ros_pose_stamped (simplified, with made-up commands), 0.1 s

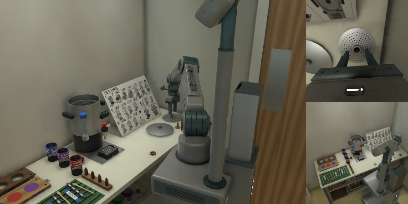R 391 -561 49, 0 0 -100, -18 -98 0, 50. Base. Camera -273 1097 842, 41 -83 -38, -90 -44 -1
pose: {position: {x: 0.3915, y: -0.5614, z: 0.0485}, orientation: {x: -0.996, y: 0.088, z: -0.002, w: 0.001}}
gripper: {position: 0.0496}
base: {forward: 0.0000, left: 0.0000, turn_left: 0.000}

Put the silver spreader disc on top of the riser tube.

pose: {position: {x: 0.3915, y: -0.5615, z: 0.0414}, orientation: {x: -0.996, y: 0.089, z: -0.002, w: 0.000}}
